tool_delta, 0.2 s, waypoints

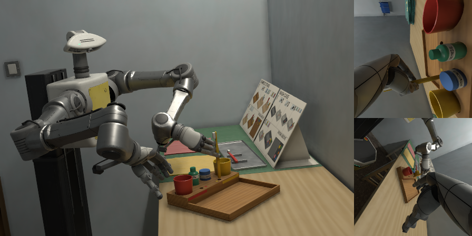R -93 450 1265, 48 87 7, 13 -15 98, 104, tips 9 -10 133, 25 112 135, 6 113 135, -11 113 131. L 98 490 1662, 80 54 25, -32 5 94, 0, tips 17 -40 134, 17 -62 136, 7 -49 68, -11 -47 60. Base. Camera 1416, -2 20 98, 100 10 0

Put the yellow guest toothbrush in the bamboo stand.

R500500500t500500500i500500500m500500500r500500500 L503500502t502483494i503516493m500501500r500500500 B500500500
